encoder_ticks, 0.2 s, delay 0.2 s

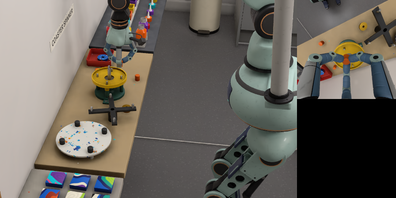R joints -14 28 105 -3 40 -29, 462 118 933, 1 0 -100, 70 71 0, 13, tips 0 -16 132, 13 7 132, -12 7 132. Torso joints 291. Base. Camera -41 1542 1840, 22 -79 -57, -96 -28 2
1888,2366,3245,2018,2502,1714,13,0,-16,132,13,7,132,-12,7,132,291,0,0,2048

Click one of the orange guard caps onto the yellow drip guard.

1849,2438,3139,2018,2538,1706,0,0,-5,124,-4,-2,119,4,-3,119,291,0,0,2048
